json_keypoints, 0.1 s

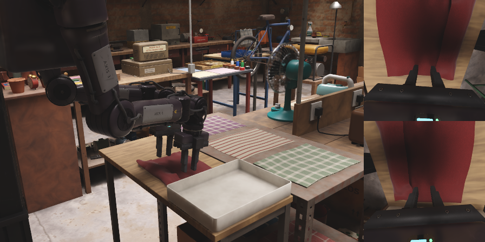R 446 -74 33, -14 0 -99, 99 0 -14, 30. L 451 83 33, -14 -1 -99, -99 1 14, 30. Base. Camera -176 -902 526, 56 77 -30, 80 -59 -3
{"right": {"points": [463.1, -73.8, 151.6, 421.6, -73.5, 36.3, 470.7, -73.7, 29.3]}, "left": {"points": [467.1, 83.9, 151.6, 425.8, 83.5, 36.2, 475.4, 82.9, 29.3]}, "base": [0.0, 0.0, 0.000]}

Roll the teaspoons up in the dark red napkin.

{"right": {"points": [469.5, -73.8, 157.1, 431.1, -73.7, 40.8, 480.4, -73.9, 35.1]}, "left": {"points": [469.3, 82.9, 157.3, 432.4, 82.9, 40.4, 482.2, 82.4, 35.4]}, "base": [0.0, 0.2, 0.000]}
